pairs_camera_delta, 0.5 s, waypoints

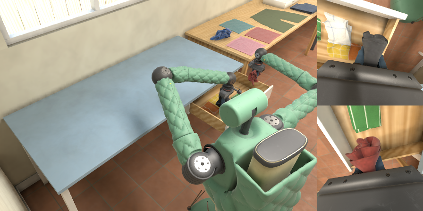R 773 -235 2067, 1 75 66, -67 -49 56, 23. L 465 -20 1813, 1 75 66, -72 46 -52, 26. Base. Camera 2031, -1 -75 -66

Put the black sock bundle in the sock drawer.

R: position x=+14 y=+13 z=+13 rotation rx=-0.1 ry=-1.2 rz=-1.0 grip=-1 | L: position x=+13 y=+14 z=+11 rotation rx=+0.2 ry=+0.8 rz=+0.2 grip=-1 | base forward=+0 left=+0 turn_left=+0.0
